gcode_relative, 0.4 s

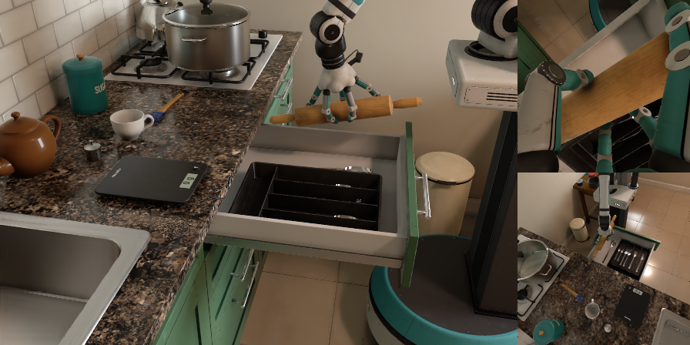R 444 154 172, -21 -16 -96, -3 99 -15, 54, tips 0 -34 145, 98 -36 139, 19 30 146, -19 30 146, -102 -37 138. Camera 376 1493 788, 19 -83 -52, -98 -22 -1

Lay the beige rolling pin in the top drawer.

G91 G1 X13.2 Y0.1 Z-53.0 A0.2 B-0.9 C0.4 S38.9
M100 (middle) 1.1 -0.6 0.0
M100 (ring) -1.1 -0.1 0.0
